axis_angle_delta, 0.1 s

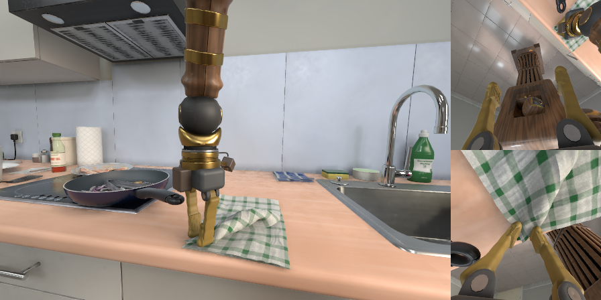R 417 -235 921, 0 0 -100, -100 7 0, 18. L 361 -48 1242, 0 1 -100, 0 -100 -1, 100. Camera 157 -61 1098, 74 -66 -9, -67 -75 1

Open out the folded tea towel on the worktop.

right position: 0.0 0.0 -0.2; gripper: 1.8
left position: 0.0 0.0 0.0; rotation: -0.72 -0.69 0.01 0.1
